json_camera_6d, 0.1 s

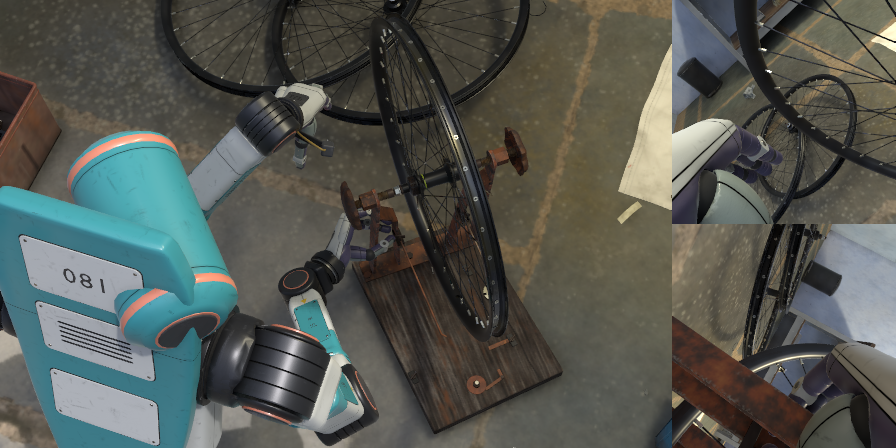R 95 12 2068, 95 -14 28, -25 -87 43, 11, tips 17 31 119, 20 52 119, 4 61 120, -12 65 120, -28 66 108. L -38 -149 1822, 6 42 90, -33 86 -38, 93, tips 15 10 122, 21 -103 119, 4 -105 123, -13 -106 119, -28 -102 98. Camera 2120, -6 -42 -90
{"right": {"position": [0.095, 0.012, 2.068], "rotation": [-0.188, 0.478, 0.858, -0.252, -0.867, 0.429], "gripper": 0.011, "thumb": [0.017, 0.031, 0.119], "index": [0.020, 0.052, 0.119], "middle": [0.004, 0.061, 0.120], "ring": [-0.012, 0.065, 0.120], "little": [-0.028, 0.066, 0.108]}, "left": {"position": [-0.038, -0.149, 1.822], "rotation": [0.943, 0.273, -0.192, -0.328, 0.864, -0.382], "gripper": 0.093, "thumb": [0.015, 0.010, 0.122], "index": [0.021, -0.103, 0.119], "middle": [0.004, -0.105, 0.123], "ring": [-0.013, -0.106, 0.119], "little": [-0.028, -0.102, 0.098]}}

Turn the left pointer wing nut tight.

{"right": {"position": [0.097, 0.007, 2.069], "rotation": [-0.186, 0.477, 0.859, -0.255, -0.868, 0.426], "gripper": 0.000, "thumb": [0.019, 0.055, 0.110], "index": [0.020, 0.047, 0.118], "middle": [0.004, 0.055, 0.120], "ring": [-0.012, 0.060, 0.120], "little": [-0.028, 0.061, 0.108]}, "left": {"position": [-0.038, -0.149, 1.822], "rotation": [0.943, 0.273, -0.192, -0.328, 0.864, -0.382], "gripper": 0.093, "thumb": [0.015, 0.010, 0.122], "index": [0.021, -0.103, 0.119], "middle": [0.004, -0.105, 0.123], "ring": [-0.013, -0.106, 0.119], "little": [-0.028, -0.101, 0.098]}}
